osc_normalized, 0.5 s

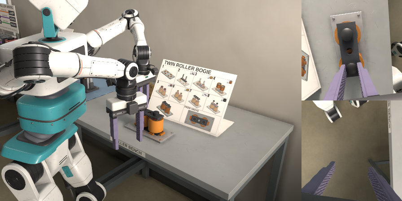R 421 -128 967, 0 0 -100, 61 79 0, 83. L 335 263 917, 0 0 -100, -38 -93 0, 28. Base. Camera 779 -967 1519, -29 87 -40, 95 32 1

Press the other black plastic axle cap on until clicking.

[0.000, 0.000, 0.000, 0.000, 0.000, 0.000, -0.30, -0.002, 0.015, 0.041, 0.000, 0.000, 0.000, 0.38, 0.000, 0.000, 0.000]
